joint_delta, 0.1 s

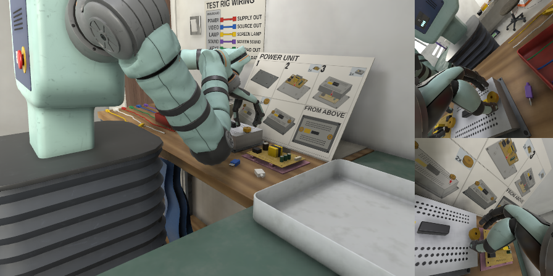R joints 39 4 -32 105 51 -158 133, 477 -73 895, 1 0 -100, 83 -55 1, 37, tips 13 15 105, 20 64 105, 5 64 105. L joints 73 23 -54 58 153 -144 -61, 478 78 895, 0 0 -100, 98 21 0, 36, tips 13 -15 104, 20 -64 105, 6 -64 105. Torso joints 254. Base. Camera -141 -713 1144, 56 76 -32, 80 -60 -1

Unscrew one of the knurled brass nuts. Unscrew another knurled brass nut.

R497513483491490528504501t500500501i500500500m500500500 L485491508494474503483501t500499500i500500500m500500500 B500500500
